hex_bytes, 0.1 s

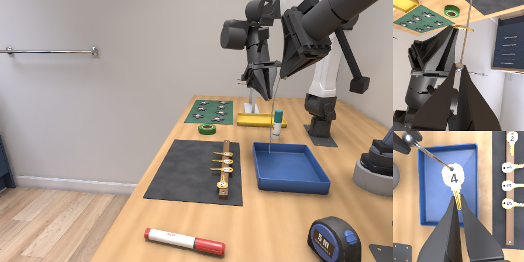R 172 142 602, 7 85 -52, -100 7 -3, 7. L 189 82 546, -43 59 69, -86 -2 -51, 9. Camera 328, 0 36 93, 100 0 0

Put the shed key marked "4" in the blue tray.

80B7D77E2800800800FFF84C7D381980B8017F6ED4
